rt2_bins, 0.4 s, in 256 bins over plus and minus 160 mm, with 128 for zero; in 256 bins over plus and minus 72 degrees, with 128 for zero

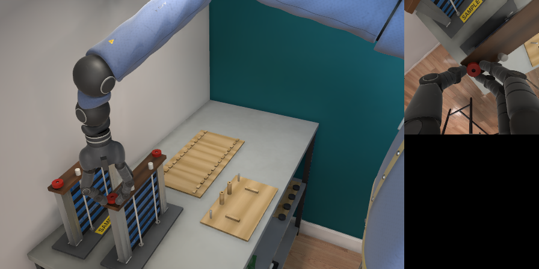R 790 115 273, 0 0 -100, -64 -77 0, 20, tips 0 -21 176, 15 25 178, -15 18 178. Base. Camera 218 637 907, 41 -75 -52, -88 -47 -2

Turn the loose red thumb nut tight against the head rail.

0 129 127 128 127 128 52 246 128 128 128 128 128 128 128 128 128 128 128 128
